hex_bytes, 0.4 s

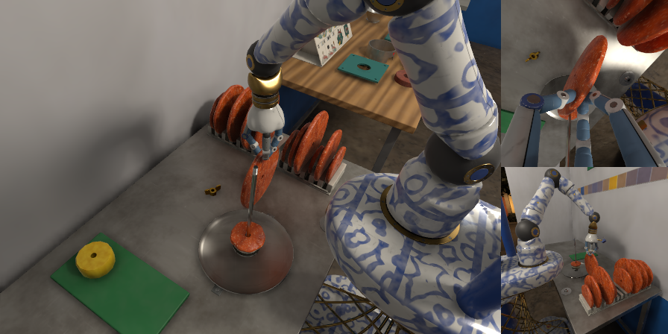R 80 560 604, 12 99 -7, 86 -13 -49, 5, tips 0 -22 143, 5 0 146, -4 -1 146. Base. Camera 767, 5 71 70, 100 -7 0

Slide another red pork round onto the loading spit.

7FA78E80A9627FD893D0480080C7F7800800800800800800800800800
